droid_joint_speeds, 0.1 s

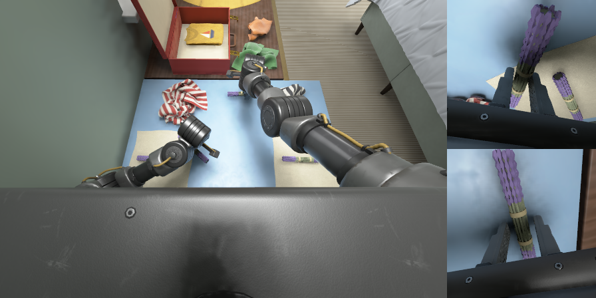R joints 51 -16 -1 26 26 -62 75, 707 -110 818, 24 0 -97, 97 3 24, 36. L joints 19 15 -59 112 22 -113 81, 407 122 849, 20 19 -96, -70 71 0, 23. Torso joints 835. Base. Head 0 66. Camera 109 0 1508, 41 0 -91, 0 -100 0

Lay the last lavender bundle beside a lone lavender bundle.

[0.07, 0.01, 0.01, -0.15, -0.09, 0.06, 0.09, 0.70, 0.00, -0.01, 0.02, -0.02, 0.01, 0.01, -0.03, 0.81, -0.001, 0.000, 0.000, 0.00, 0.00, 0.00]
